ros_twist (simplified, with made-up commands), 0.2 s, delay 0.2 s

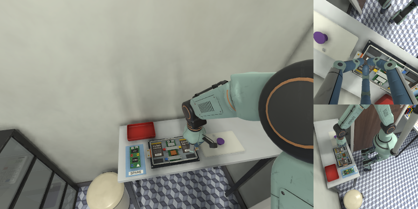R 427 75 865, 3 -15 -99, -24 96 -15, 9, tips 0 -14 145, 11 6 145, -10 6 145. Base. Camera 59 217 1459, 73 6 -68, 8 -100 0

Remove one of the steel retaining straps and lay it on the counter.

twist: {linear: {x: -0.043, y: 0.097, z: 0.004}, angular: {x: -0.07, y: -0.03, z: 0.01}}
gripper: {position: 0.002}
thumb: {thumb_x: 0.000, thumb_y: -0.002, thumb_z: 0.005}
index: {index_x: 0.015, index_y: 0.010, index_z: 0.011}
middle: {middle_x: -0.014, middle_y: 0.010, middle_z: 0.011}
cmd_vel: {linear: {x: 0.000, y: 0.000}, angular: {z: 0.00}}
